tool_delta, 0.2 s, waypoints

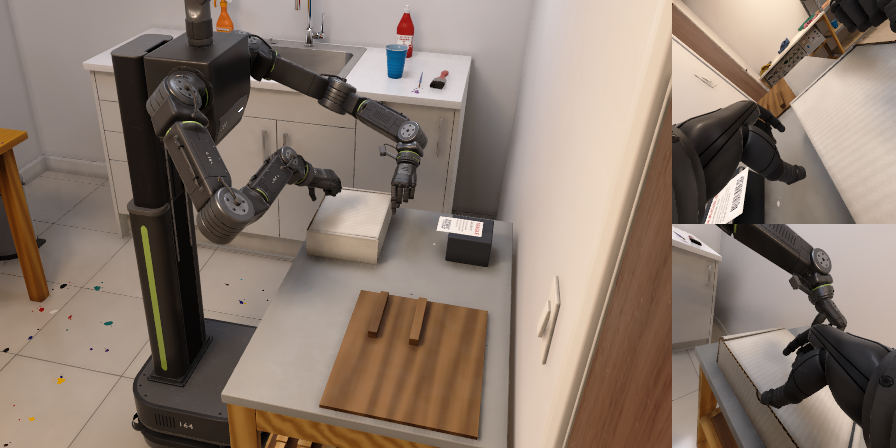R -8 827 1544, 13 92 37, 94 -23 25, 39, tips 13 4 105, 13 74 105, 5 37 62, -9 34 54, -18 33 48. L 178 844 1507, -6 97 -25, 23 26 94, 37, tips 13 -5 104, 13 -73 105, 5 -37 63, -8 -34 56, -18 -33 50. Base. Camera 1763, 1 51 86, 100 -2 0

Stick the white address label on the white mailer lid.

R502502495500500500501t500500500i500500500m500500500r500500501l500500501 L498495481500500500501t500500500i500500500m500500500r499500500l500500500 B500500500
